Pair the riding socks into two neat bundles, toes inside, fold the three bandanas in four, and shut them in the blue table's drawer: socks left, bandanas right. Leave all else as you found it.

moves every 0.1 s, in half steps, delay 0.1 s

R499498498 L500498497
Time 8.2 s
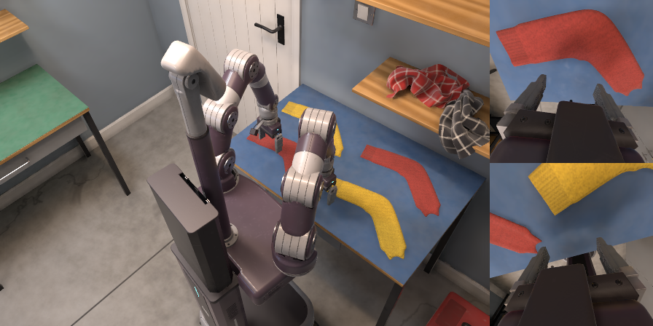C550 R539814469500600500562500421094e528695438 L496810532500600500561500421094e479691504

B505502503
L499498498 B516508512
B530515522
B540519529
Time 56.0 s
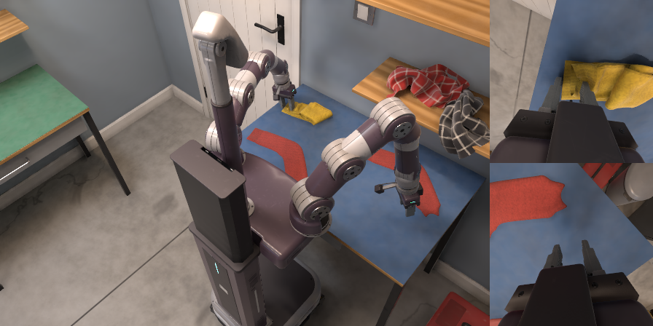C550 R612812448521598502512500401041e575691437 L518828605515599501583488446031e489729554

L509504492499500498492
L509502492
L509502492499500498492
L509502492
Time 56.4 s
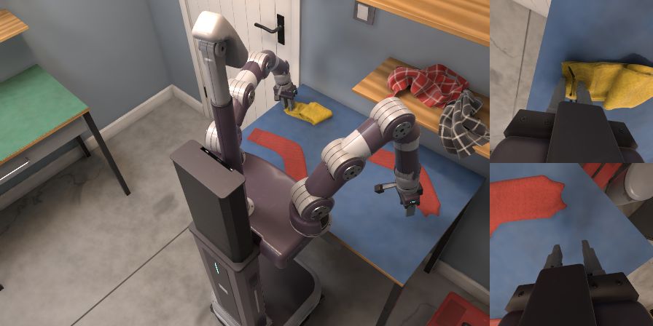C550 R612812448521598502512500401041e575691437 L520828604515599500583488446015e490729554

L507502492500500500494
L507504492
L505504493500500500491
L507504492
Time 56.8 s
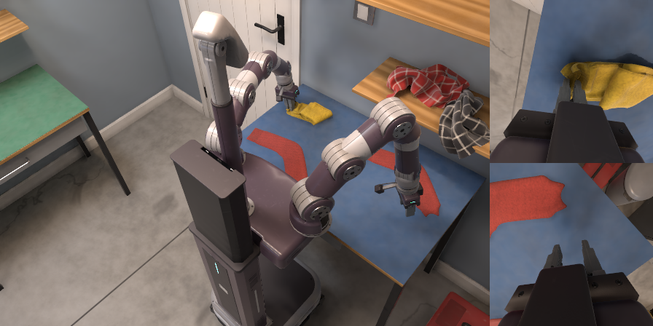C550 R612812447521598502512500401041e575691437 L521828603515599501583488446005e491728554

L505504493
hold
hold
hold
L503496494502500499500
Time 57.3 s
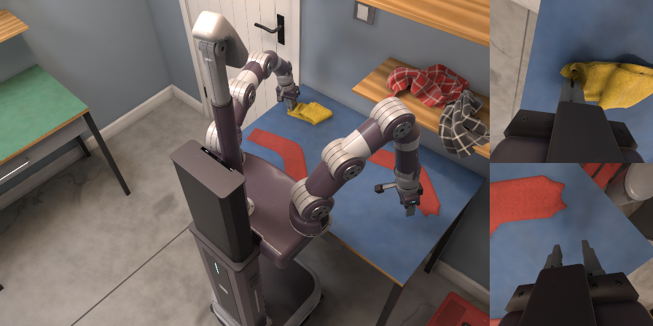C550 R612812448521598502512500401041e575691437 L522828603515599501583488446004e491728553

L507486492503500501500
L508476491505500501500
L512468489506500503500
L514468488506500503500
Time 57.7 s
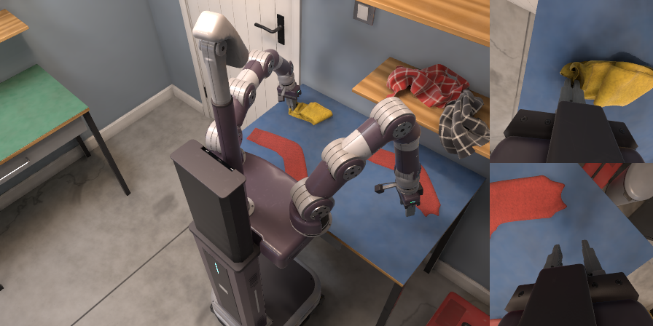C550 R612812448520598502512500401041e575691437 L524826602514599503583490446004e492725552

L515470487506500503500
L519472485505500501500
L521474484505500501500
L522478483506500503500
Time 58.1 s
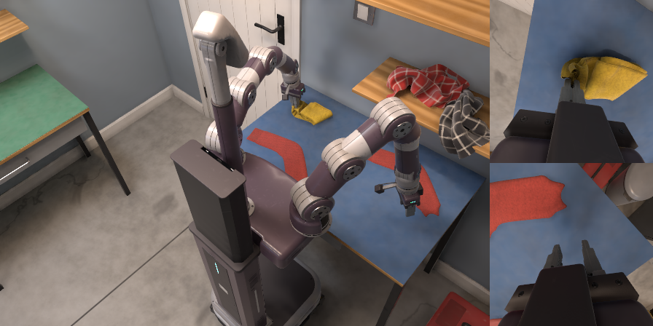C550 R612812447520598502512500401041e575691437 L528819599512599509584494445004e495717546

L524482482506500503500
L526486481507502505500
L526490481507502505500
L526494481507500508500
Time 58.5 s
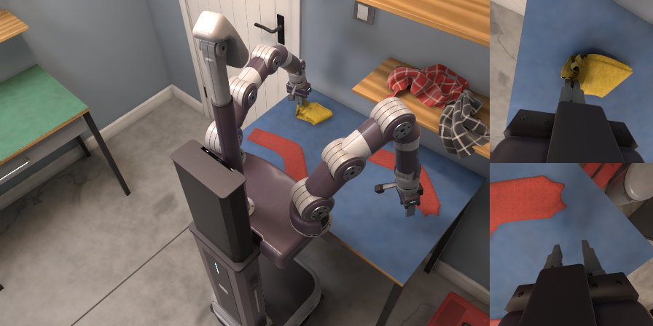C550 R612812447520598502512500401041e575691437 L533816596510599513584499445004e497715543

L527498480505500509500
L526504481506500510500
L524510482506500510500
L521516481506500510500
